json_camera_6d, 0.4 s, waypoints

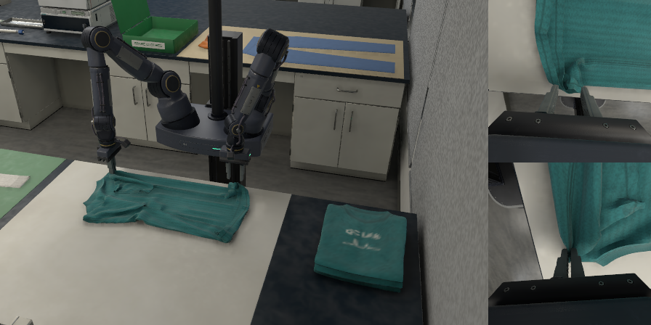R -542 31 2017, 0 84 54, -26 52 -82, 4. L -34 53 1883, -1 85 53, -97 -14 21, 39. Base. Camera 1128, 0 -85 -53
{"right": {"position": [-0.542, 0.031, 2.017], "rotation": [0.965, 0.141, -0.219, -0.261, 0.516, -0.816], "gripper": 0.004}, "left": {"position": [-0.034, 0.053, 1.883], "rotation": [-0.258, 0.514, -0.818, -0.966, -0.143, 0.214], "gripper": 0.039}, "base": [0.000, 0.000, 0.000]}

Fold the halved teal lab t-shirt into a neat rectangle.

{"right": {"position": [-0.542, 0.031, 2.017], "rotation": [0.965, 0.142, -0.219, -0.261, 0.517, -0.815], "gripper": 0.000}, "left": {"position": [-0.041, 0.052, 1.890], "rotation": [-0.257, 0.514, -0.818, -0.966, -0.143, 0.214], "gripper": 0.039}, "base": [0.000, 0.000, 0.000]}
